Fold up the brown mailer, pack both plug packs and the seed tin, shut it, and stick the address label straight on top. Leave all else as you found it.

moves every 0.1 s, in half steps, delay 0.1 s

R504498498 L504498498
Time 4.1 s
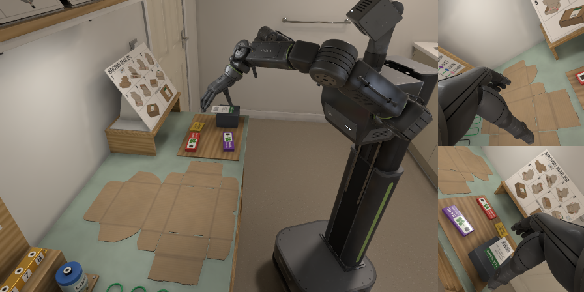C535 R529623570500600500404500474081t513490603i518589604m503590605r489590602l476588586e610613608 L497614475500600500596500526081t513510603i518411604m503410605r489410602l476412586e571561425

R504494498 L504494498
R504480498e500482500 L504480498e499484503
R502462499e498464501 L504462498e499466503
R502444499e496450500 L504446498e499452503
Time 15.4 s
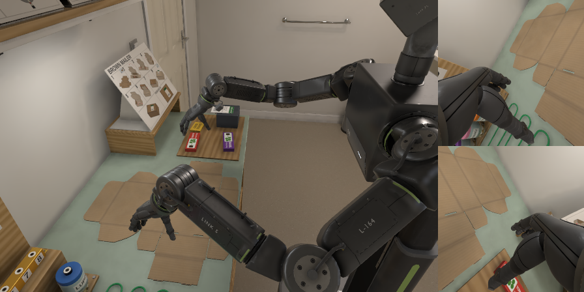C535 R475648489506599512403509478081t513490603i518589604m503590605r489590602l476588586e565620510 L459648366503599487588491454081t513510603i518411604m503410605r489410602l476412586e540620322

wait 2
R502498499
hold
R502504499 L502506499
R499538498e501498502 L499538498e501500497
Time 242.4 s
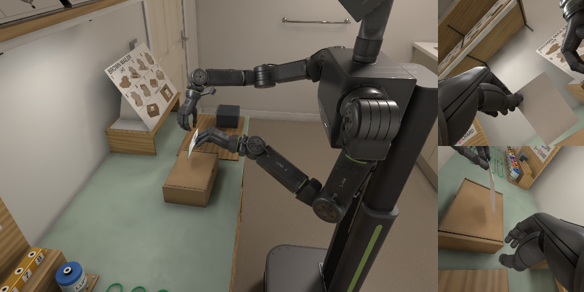C535 R469651501512599492442500419020t513523604i518556605m503556605r490556602l477557592e547613544 L480641457415550516549586491000t524458603i515462604m504463605r490462602l477460592e585661403

R502498499500500500500 Lt493499499i499501499
Lt492498500
Li500501500
Lt491499500
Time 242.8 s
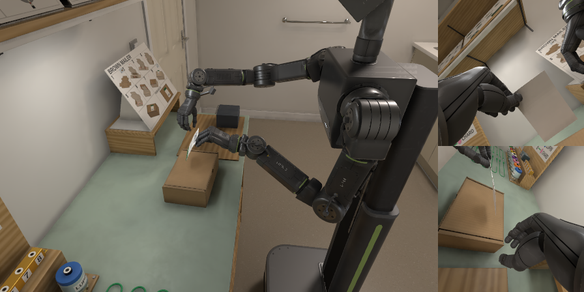C535 R469651501512599492442500418020t513523604i518556605m503556605r490556602l477557592e547613544 L480641457415550516549587491000t524457602i515462603m504464604r490462602l477460592e585661403

Lt491498500i501501500
hold
R504496495
Li501502499
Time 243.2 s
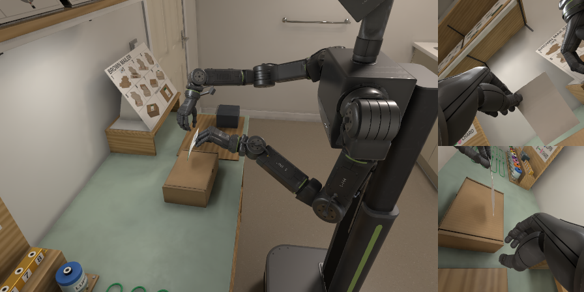C535 R469651501512599492442500418020t513523604i518556605m503556605r490556602l477557592e547613544 L480641457415550516549587491000t524457603i515462604m504464604r490462602l477460592e585661403

Lt490498499
Lt490501500i501501500
hold
Lt490501500i499500500
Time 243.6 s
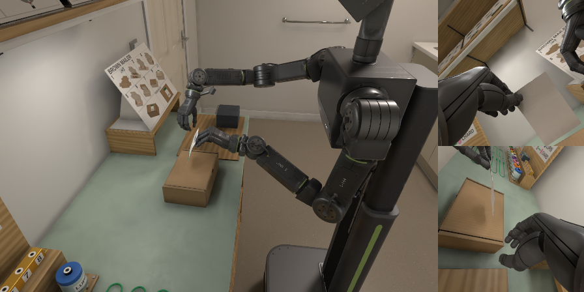C535 R469651501512599492442500418020t513523604i518556605m503556605r490556602l477557592e547613544 L480641457415550516549587491000t524457603i516462604m504464604r490462602l477460592e585661403

Rt500502500i500497500m500497500r500497500l500496500 L500500496t490497499i500502499
Rt500504500i500495500m500495500r500495500l500494500 L493506492502504504500t490497499e489502483
Rt500504500i500495500m500495500r500495500l500494500 L486512487504510507500e479502466
Rt500504500i500494500m500495500r500495500l500494500 L482516485505514509500e474502457
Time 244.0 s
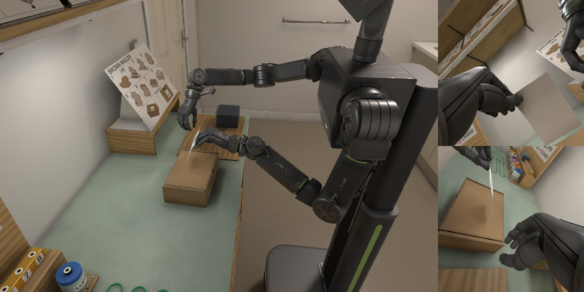C535 R469651501512599492442500418014t513526604i518553605m503552605r490553602l476553592e547613544 L479641457415549517548587491000t524459603i516462604m504464604r490462602l477460592e584661400

Rt500504500i500494500m500495500r500495500l500494500 L481516481504516507500e473500455
Rt500504500i500494500m500495500r500495500l500493500 L481516481504516507500t489496499i501502499e473498460
Rt500504500i499494500m500494500r500495500 L480516484504516507500e476498465
Rt500504500i499495500m500495500r500495500 L480516484505514509500e477496470
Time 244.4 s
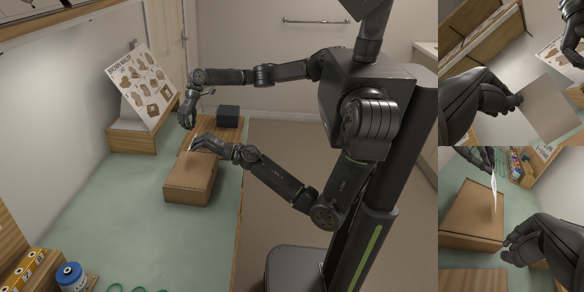C535 R469651501512599492442500418005t513530604i518547606m503547605r490548602l476547592e547613544 L476644455414545525544589489000t524459603i516462604m504464604r490462602l477460592e581661394

Rt500504500r500496500 L481516485504514507500e478496473
Rt500504500 L487512489503510505500
Rt500502499i500497499m500499499
Rt500507497i500495498m500498499
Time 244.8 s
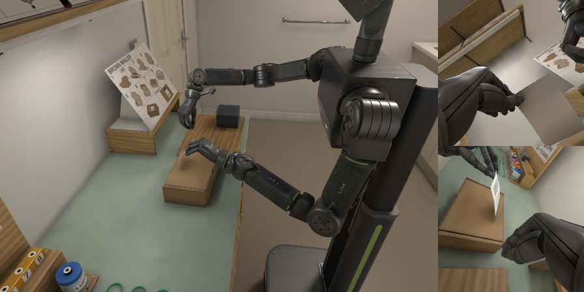C535 R469651501512599492442500418000t513534605i517543606m503542605r489542602l476544592e547613544 L472647453415540533539591488000t525460603i517462604m504464604r490462602l477460592e577660389

Rt501512495i500492497m501496498
Rt500504499i500497499m500499500
hold
L501502497504498498500
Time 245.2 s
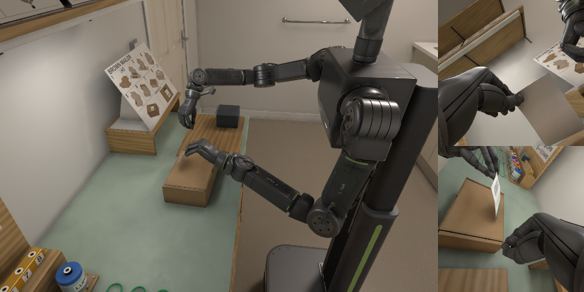C535 R469651501512599492442500418000t512535604i518542606m503541605r490542602l476544592e547613544 L472647452415540534538592488000t525460603i517462604m504464604r490462602l477460592e577660389

L500504496508494498500e495500498
L502506495512492498500
L502506495515492499500e490498494
L501508497514492497500e488498495
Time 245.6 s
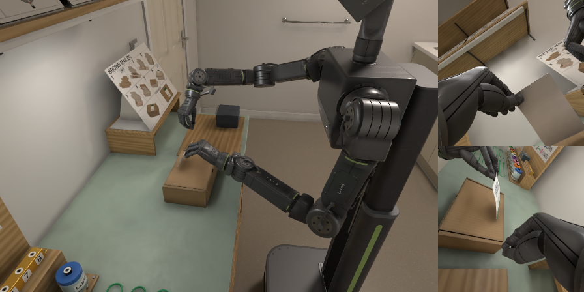C535 R469651501512599492442500418000t512535604i518542606m503541605r490542602l476544592e547613544 L472648452414539533540592495000t525460603i517462604m504464604r490462602l477460592e577660389

L501506497512492498500e485498494
L501504497509494500500
hold
hold
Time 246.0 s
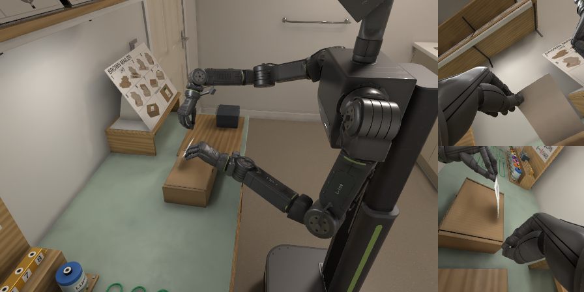C535 R469651501512599492442500418000t512535604i518542606m503541605r490542602l476544592e547613544 L472649452413538532540591502000t525460603i517462604m504464604r490462602l477460592e575660388

hold
hold
L502502499
L502506499e490496490
L502508499e485496485
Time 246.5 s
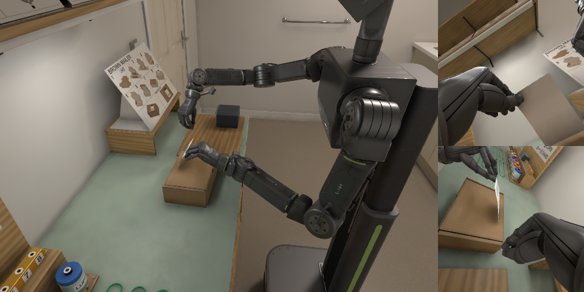C535 R469651501512599492442500418000t512535604i518542606m503541605r490542602l476544592e547613544 L472649452413538532540591502000t525460603i517462604m504464604r490462602l477460592e575660388

L504510498e483494482
L511512496e489496481
L519514494e497496479
L524516494499500498500e505498479
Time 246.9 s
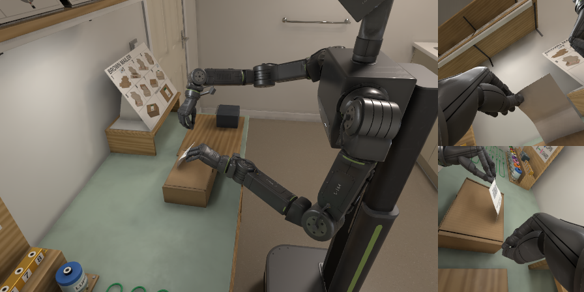C535 R469651501512599492442500418000t512535604i518542606m503541605r490542602l476544592e547613544 L472651451413538532540591502000t525460603i517462604m504464604r490462602l477460592e573659385

L524516494
L525518496
R501500493 L524520494
R496506463 L522522495t488498500i501500500
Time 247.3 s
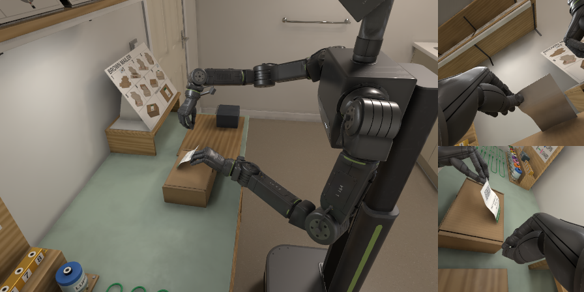C535 R469651501512599492442500418000t512535604i518542606m503541605r490542602l476544592e547613544 L477654451413538532541591502000t525460603i517462604m504464604r490462602l477460592e574659382

R491512430 L520524496t489499499i499500500
R487514405 L518526495
R485516394 L515526494t490495498i499501499
R485516394 L513526495501500497500t490496499
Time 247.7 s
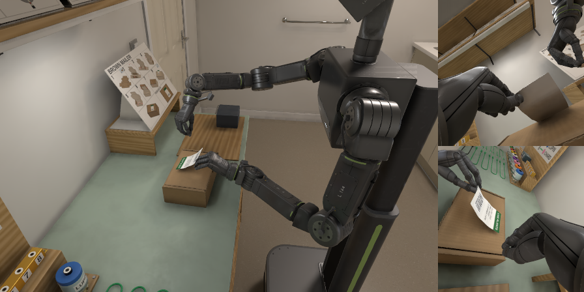C535 R467653489512599492442500418000t512535604i518542606m503541605r490542602l476544592e544614539 L480659450413538532541591502000t524460603i516462604m504464604r490462602l477460592e576659380

R485516394 L511526496500500496500
R486516396 L511526499499500494500i501502500
R488516399 L507526501498500492500t489495499
R494512430 L504518500
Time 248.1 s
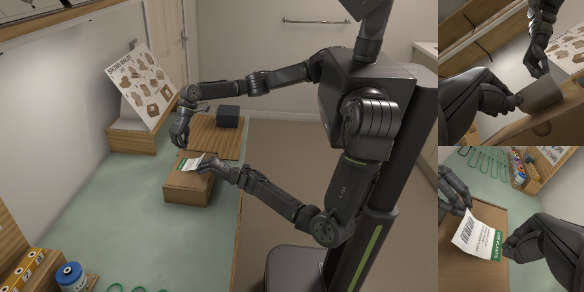C535 R464656470512599492442501418000t512535604i518542606m503541605r490542602l476544592e538616528 L481664450414541531544590502000t524459603i516462604m504464604r490462602l477460592e577659379

hold
R501500490 Lt489496499
hold
hold
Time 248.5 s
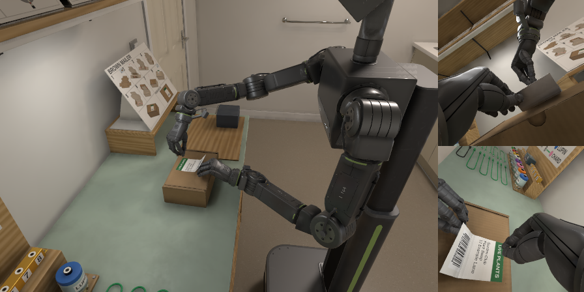C535 R464658464512599492442500418000t512535604i518542606m503541605r490542602l476544592e536617522 L482666450415543531545589501000t525459603i517461604m504464604r490462602l477460592e578659379

hold
hold
hold
R504500503
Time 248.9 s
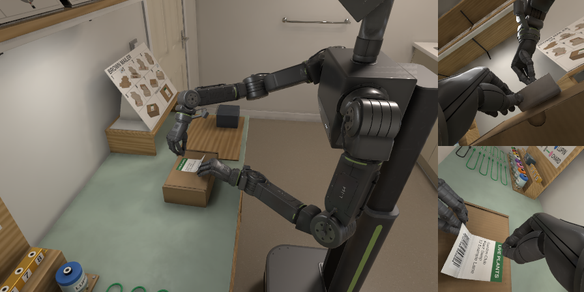C535 R464658464512599492442500418000t512535604i518542606m503541605r490542602l476544592e536617522 L482666450415543531545589501000t525459603i517461604m504464604r490462602l477460592e578659379

hold
hold
R502498499
hold
